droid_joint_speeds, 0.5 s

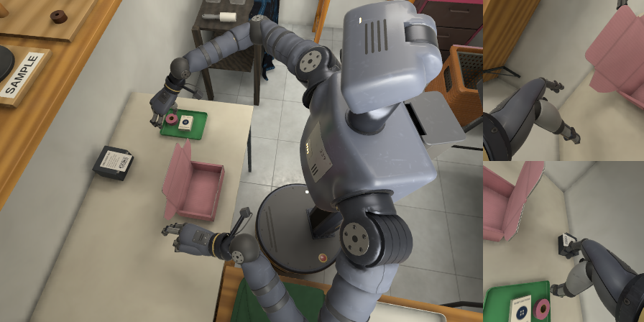R joints 51 67 -59 96 79 -44 -24, 581 -347 192, 20 -11 -97, 72 69 7, 69, tips 15 5 125, 24 89 125, 6 89 125, -10 40 66, -21 39 59. L joints 26 47 -42 135 11 -64 33, 504 140 255, 50 0 -87, -76 47 -44, 96, tips 15 12 123, 24 -105 124, 6 -106 125, -9 -40 67, -21 -39 60. Torso joints 764. Base. Camera 323 280 1031, -1 -43 -90, -99 12 -4

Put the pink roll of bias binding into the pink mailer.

[-0.26, -0.13, 0.12, -0.74, 0.74, 0.05, -1.55, 0.28, 0.000, 0.000, 0.000, 0.000, 0.000, 0.000, 0.000, 0.000, 0.000, 0.000, 0.000, 0.000, 0.000, 0.000, 0.000, 0.00, 0.00, 0.00, 0.00, 0.00, 0.00, 0.00, 0.00, 0.000, 0.000, 0.000, 0.000, 0.000, 0.000, 0.000, 0.000, 0.000, 0.000, 0.000, 0.000, 0.000, 0.000, 0.000, 0.000, 0.000, 0.000, 0.000]
